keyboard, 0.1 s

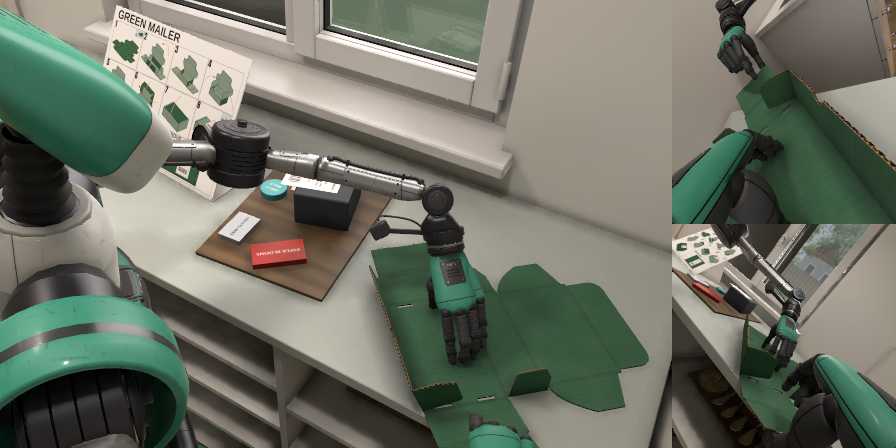R 192 777 424, 5 87 49, 8 -49 87, 34, tips 16 13 124, 15 80 126, 6 44 74, -10 40 66, -22 39 60. L 190 823 671, 8 100 -1, -19 2 98, 96, tips 15 13 122, 21 -106 124, 4 -106 124, -13 -107 122, -28 -104 102. Base. Camera 1618, 1 66 75, 100 -1 0

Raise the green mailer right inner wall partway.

R> a1 r15 w11 q2 x1 L> x8
